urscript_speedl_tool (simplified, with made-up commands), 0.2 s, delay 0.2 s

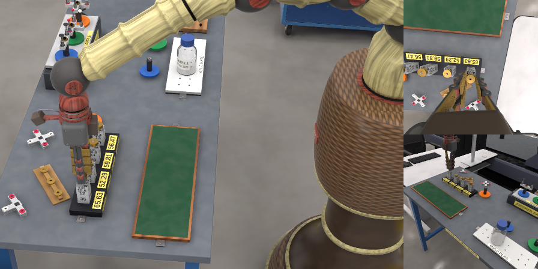R -234 1119 1117, 0 100 0, 7 0 -100, 21. Camera 1231, 3 66 75, 100 -4 0

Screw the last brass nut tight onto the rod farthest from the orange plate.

speedl(in_tool([0.000, 0.000, 0.013, 0.00, 0.00, 0.00]), a=5)
rq_move(232)
